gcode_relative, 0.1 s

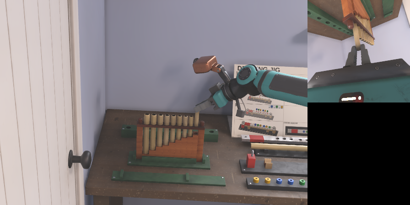R 630 -347 231, 78 -9 -63, 12 99 0, 13. Camera 376 1211 1008, 23 -87 -44, -96 -28 3

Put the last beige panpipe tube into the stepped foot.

G91 G1 X-0.2 Y0.0 Z-8.4 A0.0 B0.0 C0.0 S0.3
